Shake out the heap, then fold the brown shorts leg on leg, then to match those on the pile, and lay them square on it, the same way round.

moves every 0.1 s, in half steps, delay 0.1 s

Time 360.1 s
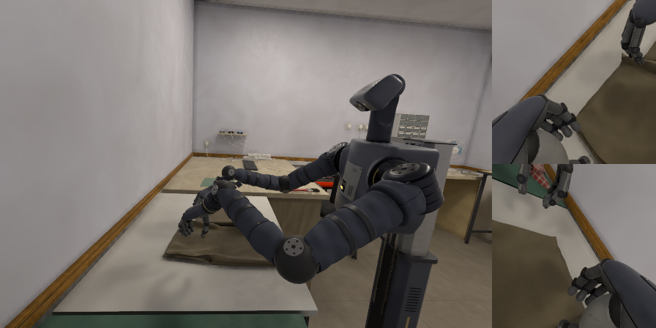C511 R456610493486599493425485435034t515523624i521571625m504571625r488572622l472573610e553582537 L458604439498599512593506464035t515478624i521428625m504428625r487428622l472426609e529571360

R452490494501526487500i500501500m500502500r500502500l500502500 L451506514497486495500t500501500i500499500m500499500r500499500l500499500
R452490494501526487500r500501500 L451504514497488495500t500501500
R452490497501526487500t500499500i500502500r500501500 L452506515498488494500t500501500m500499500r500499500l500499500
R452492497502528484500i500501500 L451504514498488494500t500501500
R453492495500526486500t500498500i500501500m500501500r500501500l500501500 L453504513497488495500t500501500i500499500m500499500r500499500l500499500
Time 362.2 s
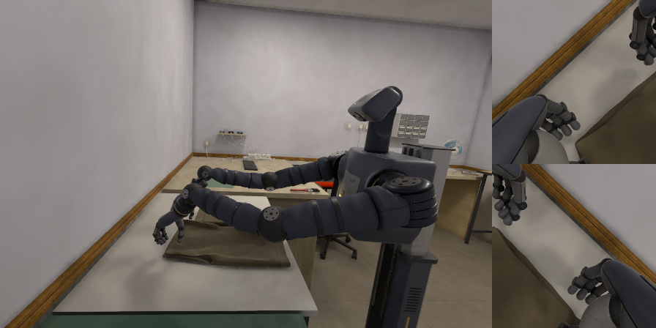C511 R435618491507600495404505471039t514519624i521573625m503574625r488574622l472576610e532577516 L437618446507599508598494484039t515480624i522426625m504426625r487426622l472424609e522570389

hold
L502500499
hold
hold
R499506498 L498506501
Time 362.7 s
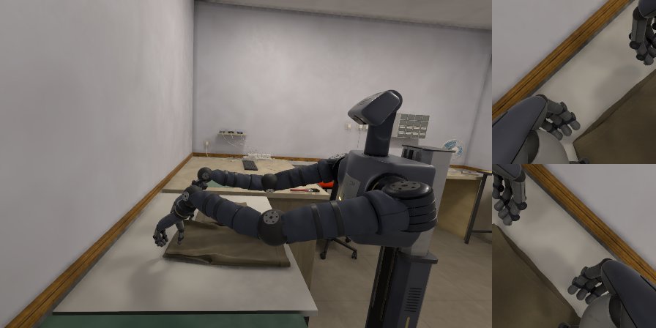C511 R435618491507600495404505471039t514519624i521573625m503574625r488574622l472576610e532577516 L436618445507599508599494484039t515480624i522426625m504426625r487426622l472424609e522570389

R499512498 L498512501
R499520498 L498518504
R496526498500502500500 L496524505498502501500
R496528498 L495526503e502498513
R497528499 L497526502e500496507
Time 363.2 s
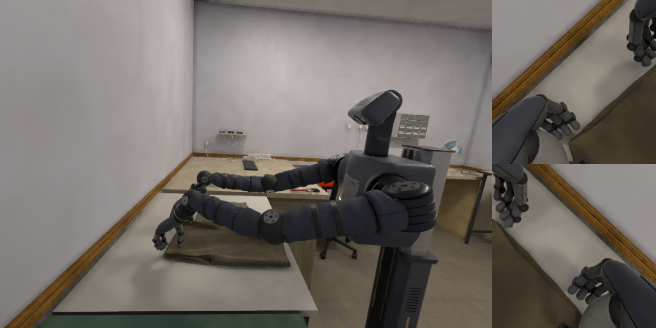C511 R435623491507600495404505472039t514519624i521573625m503574625r488574622l472576610e532578514 L436623446507599507598494483039t515480624i522426625m504426625r487426622l472424609e522571392

R500528500 L498526501e502498506
R502526499 L500526500e504504507
R502520499 L500522500e505502504
R500516500 L500516500e502500503
L500508500
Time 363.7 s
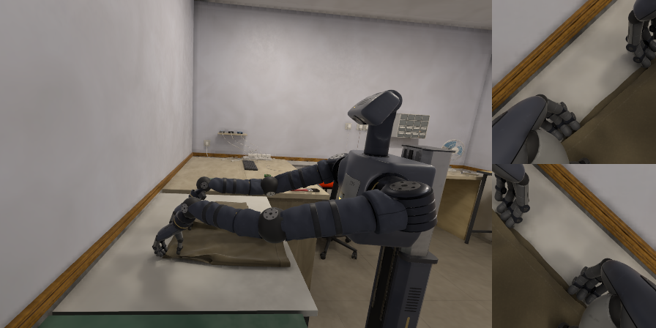C511 R435629491507600495404505472039t514519624i521573625m504573625r488574622l472576610e533579513 L435629446506600507598495483039t515480624i522426625m504427625r487426622l472424609e522571394

Rt501500500
Rm501501501 Lm500499501
hold
R501504502t501503500i500498500m500498501r500498500l500498500 Lt500498500i499502501m500501501r500502500l500502500
Rt501511498i500494499m500498500r500494500l500494500 L503506501t501488498i499505500m500502500r500505500l500505500
R504506502t502523495i499488498m500495499 L504506499t502476494i499511498m500505499
R507506503t503534488i499482495m500491497r500495500l501495500 L506506498t504464487i500518495m500510497r500505500l500505500
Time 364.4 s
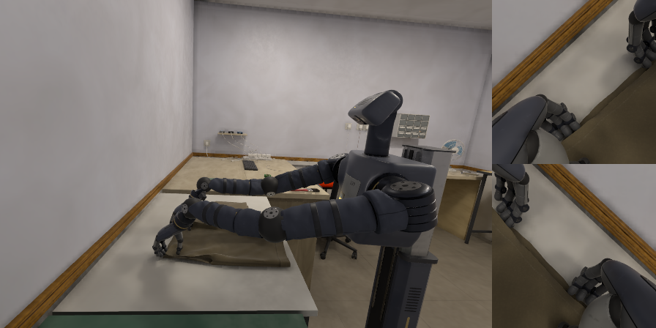C511 R435629491506600495404505472032t515524624i521570625m504572625r488571622l472572610e533580513 L436629447506600507598495483031t515475624i521429625m504428625r487429622l472427609e522571393

R507506503t503531488i499483495m500490497r500496500l501496500 L508506497t503470488i500517495m500510497r500504500l500504500
R506504501t502522490i500487496m500490498r500495500l500495500 L508504497t502482492i500513496m500509498r500505500l500505500
R504502502t502516493i500488496m500493499r500495500l500495500 L505502497t501488495i499511497m500506499r500505500l501505500e498498487
R505502504t502516493i500487496m500494499r500495500l500495500 L504502499t501487494i499513496m500506499r500505500l501505500
R507502503t502517492i499485495m500494498r500496500l500496500 L506502498t501486493i499514495m501506499r500504500l500504500
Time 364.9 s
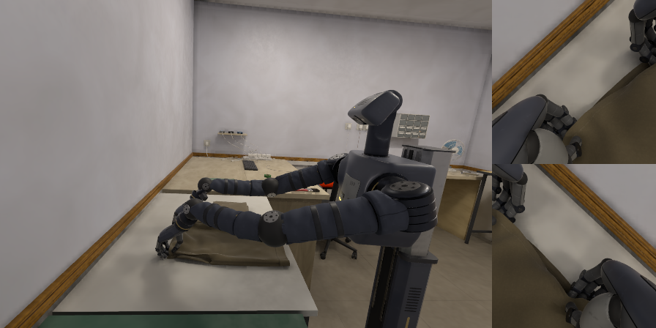C511 R436629491506600495404505472001t517545619i521561623m504562623r488564622l472565610e534581515 L437630446506600507598495483000t517452618i521438624m504438623r487436622l472434609e522571390

R507504503t502517492i499484495m501493498r500496500l500496500 L506502498t502485493i500515495m501506499r500504500l500504500
R508504504t502518491i499483494m501493498r500496500 L506502498i500516495m501507499
R508504504i499482494m501492498l500497500 L506502498t502484492r500503500l500502500
R506504505t502519491r500497500 L506504498i499518494m500508498l500502500
R505504504t502519490i499481493m500492497 L506504498t501482491r500502500l500502500
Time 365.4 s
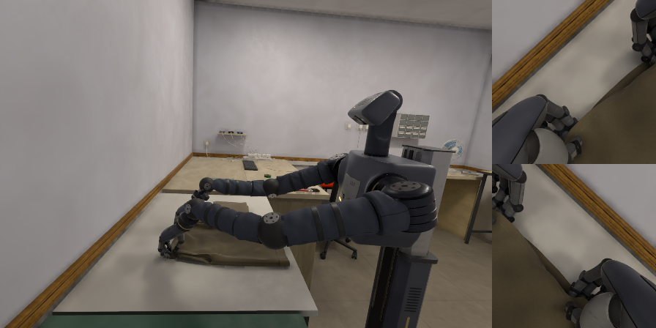C511 R438629491506600495404504472000t517546619i521561625m505560624r488558622l472560610e535583517 L439629446506600507598495483000t518452619i522438625m505440624r487441622l472439609e522572387

R507504503t502520490m500492497r500498500l500498500 L505504497i498518493m500508497r500502500l500502500
R505504504t502520489i500480492m500491497r500498500 Lt501481490i498519493m500508497r500502500l500502500
Lt501481490m500509497r500502500l500502500
Ri499479492r500498500l500498500
Rt502521489 Lt501480489i498520492r500501500
